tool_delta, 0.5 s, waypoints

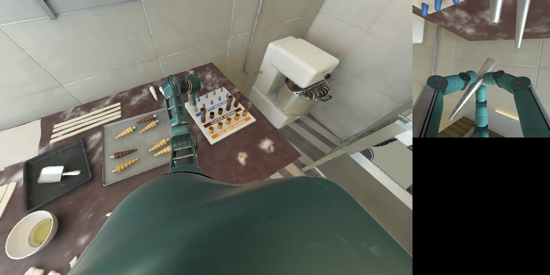R -65 508 669, 7 42 91, -91 -34 23, 13, tips 0 -16 152, 10 6 151, -14 8 152. Base. Camera 1472, 0 86 50, 100 0 0

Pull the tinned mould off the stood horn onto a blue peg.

R522451482511539445487t500503499i500500500m503498499 B500500500
